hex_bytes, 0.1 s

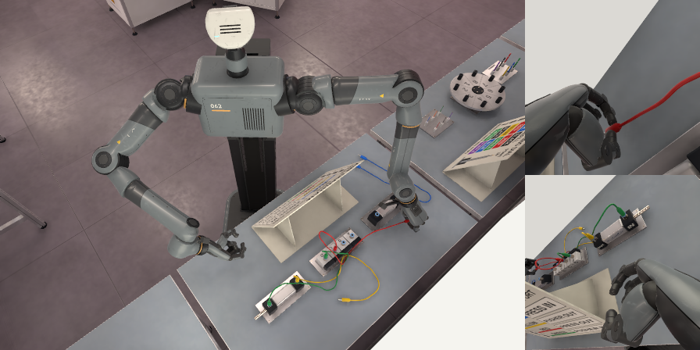R -125 1168 477, 67 27 69, 37 69 -63, 12, tips 17 27 108, 26 66 109, 6 44 75, -13 40 66. L 523 1273 583, 13 95 27, -61 -14 78, 0, tips 16 -34 107, 25 -55 109, 6 -46 63, -14 -43 56. Base. Camera 1314, -3 84 54, 100 4 0

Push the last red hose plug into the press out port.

800800800800800800DFF80080080080080080080080080080080080082681A7E17B189C878FFF8067E67F38008147F3800800800800800800800800800
